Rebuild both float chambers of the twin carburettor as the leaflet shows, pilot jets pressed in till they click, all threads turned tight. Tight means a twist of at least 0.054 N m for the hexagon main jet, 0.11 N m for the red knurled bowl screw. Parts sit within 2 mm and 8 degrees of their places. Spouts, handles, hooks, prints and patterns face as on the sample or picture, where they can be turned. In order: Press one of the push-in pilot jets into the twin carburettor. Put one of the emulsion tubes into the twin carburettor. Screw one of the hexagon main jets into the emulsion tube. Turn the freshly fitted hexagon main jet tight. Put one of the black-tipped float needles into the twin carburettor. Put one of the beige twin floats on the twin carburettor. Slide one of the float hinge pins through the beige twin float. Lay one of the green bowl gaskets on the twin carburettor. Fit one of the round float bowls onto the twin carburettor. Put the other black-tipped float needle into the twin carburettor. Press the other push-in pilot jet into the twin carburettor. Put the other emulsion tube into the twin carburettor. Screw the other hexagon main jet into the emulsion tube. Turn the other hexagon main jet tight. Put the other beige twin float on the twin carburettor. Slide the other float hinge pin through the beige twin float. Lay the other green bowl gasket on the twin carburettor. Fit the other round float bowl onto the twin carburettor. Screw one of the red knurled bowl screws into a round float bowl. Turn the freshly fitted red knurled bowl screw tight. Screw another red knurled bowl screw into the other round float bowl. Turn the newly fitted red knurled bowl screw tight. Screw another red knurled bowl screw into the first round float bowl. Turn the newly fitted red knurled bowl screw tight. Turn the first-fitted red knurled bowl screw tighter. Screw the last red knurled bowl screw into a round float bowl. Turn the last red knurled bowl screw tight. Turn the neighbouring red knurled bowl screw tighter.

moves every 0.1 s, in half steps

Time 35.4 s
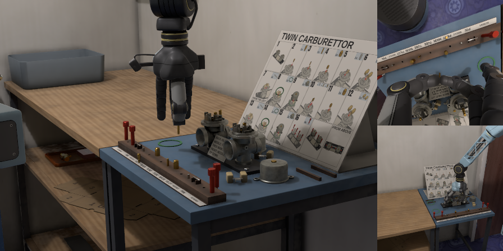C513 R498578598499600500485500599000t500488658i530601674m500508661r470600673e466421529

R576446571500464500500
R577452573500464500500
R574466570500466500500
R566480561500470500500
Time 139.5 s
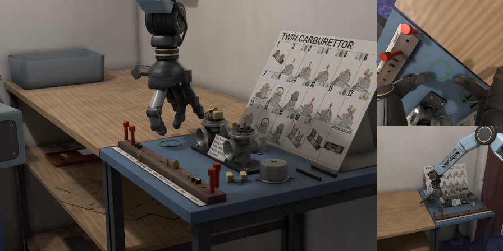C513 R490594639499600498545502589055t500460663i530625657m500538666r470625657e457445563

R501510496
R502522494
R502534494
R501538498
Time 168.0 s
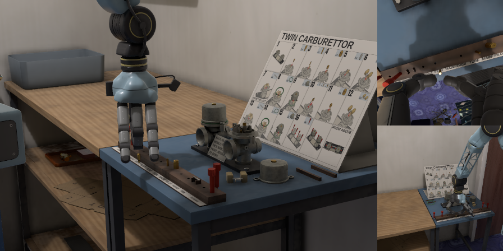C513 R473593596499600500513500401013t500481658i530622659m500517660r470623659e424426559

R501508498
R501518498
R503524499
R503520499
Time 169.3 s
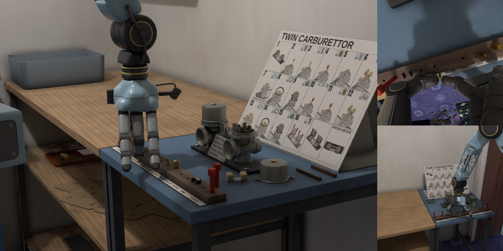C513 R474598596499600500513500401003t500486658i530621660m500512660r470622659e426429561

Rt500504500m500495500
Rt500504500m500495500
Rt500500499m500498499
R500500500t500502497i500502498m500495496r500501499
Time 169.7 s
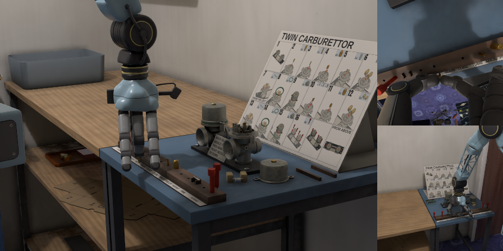C513 R474598596499600500513500401000t500487659i530621660m500510661r470622659e426428561

Ri500499501r500498502
Rt500505497i500497502m500494496r500496503
Ri500496503m500493497r500495504
Ri500494504m500492496r500494504
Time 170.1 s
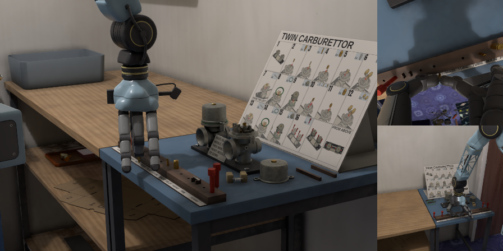C513 R474598596499600500513500401000t500487658i530617664m500509660r470614666e426428561

Rt500506497i500492506r500496503
Ri500492505r500497502
Ri500492505r500499501
R500496500i500492505m500491495
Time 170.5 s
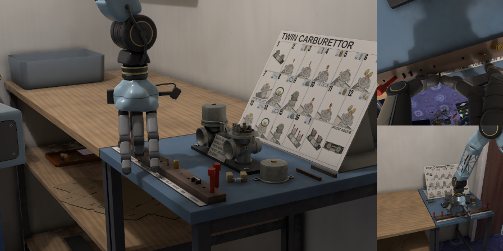C513 R474598596499600500513500401000t500487659i530607670m500509660r470608670e426428561

R500490500i500492505
R500484500i500492504
R501478498
R501474498
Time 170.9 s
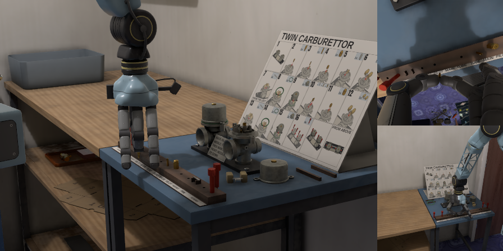C513 R474594596499600500513500401000t500487659i530598675m500509660r470609670e425427560

R501480498i500496501r500499500
hold
Rr500499501
Rr500495503
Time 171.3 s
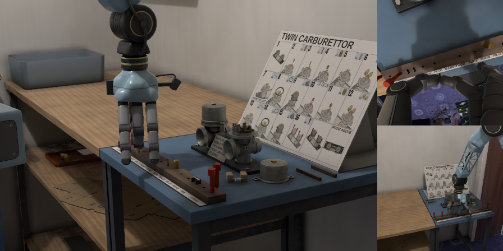C513 R474593596499600500513500401000t500487659i530594676m500509660r470608670e424425559

hold
R506494500r500498501
R515486499500498500500r500498501
R535470497500494500500
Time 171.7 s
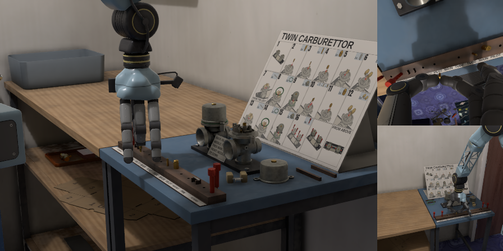C513 R476591596499600500514500401000t500487659i530594676m500509660r470603673e424425558

R561456492500490500500
R586448488500486500500r500498501
R599448486500484500500
R603450487500484500500
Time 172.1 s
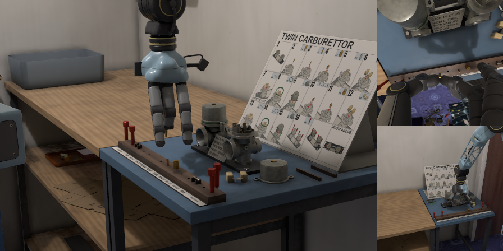C513 R492581594499600500523500403000t500487659i530594676m500509660r470601674e430422553

R603452487500484500500r500498501
R605456486500484500500
R605460486500484500500
R607466486501484498500
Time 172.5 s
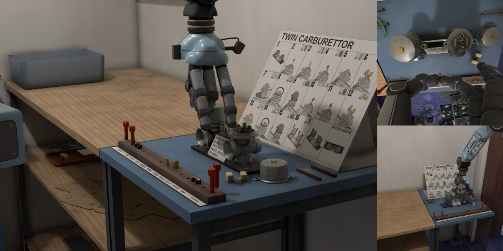C513 R513572591498600500534500406000t500487659i530594676m500509660r470600675e440422549

R607470486501484498500
R605484488500484500500
R596502489500484500500
R570520491500488500500
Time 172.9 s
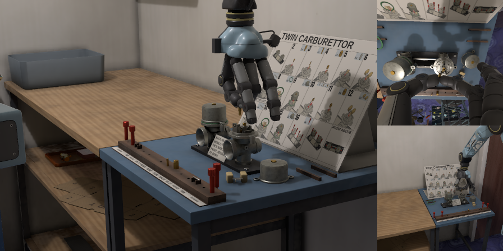C513 R534570589498600500545500411000t500487659i530594676m500509660r470600675e452427548

R538524493501494498500
R513520498
hold
R500504500
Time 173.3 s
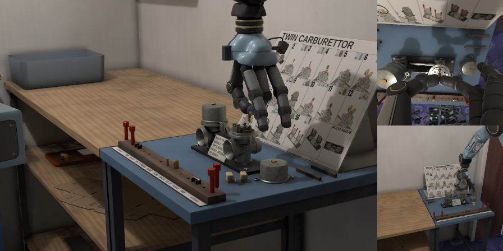C513 R537574588499600500546500411000t500487659i530594676m500509660r470600675e457430549

hold
hold
R500504500
R500508500
R500512500
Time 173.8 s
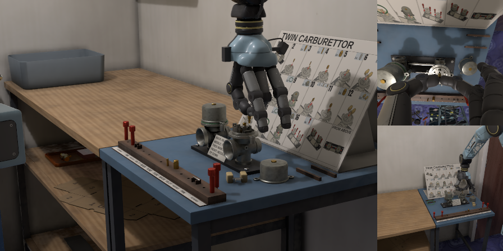C513 R537575588499600500546500411000t500487659i530594676m500509660r470600675e457430550

R500512500
R500508500
hold
R500500500
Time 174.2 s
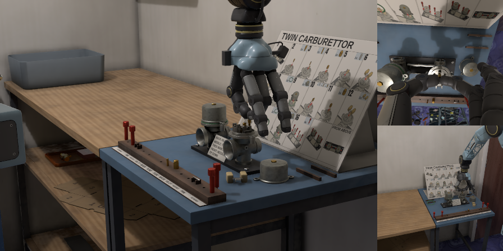C513 R537576588499600500546500411000t500487659i530594676m500509660r470600675e457431550

hold
hold
R500506500t500510493i500504498m500485491r500501499
R500510500t500516490i500505498m500477485r500502499
R500516500t500518487i500503499m500473481r500500499
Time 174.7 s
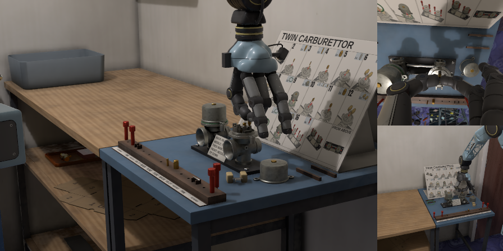C513 R537577588499600500546500411000t500487659i530597675m500509661r470600674e458432550

R501518498i500499501r500498501
R501522498t500518487r500497501
R500528500i500497502r500496502
R500532500t500518488m500472480
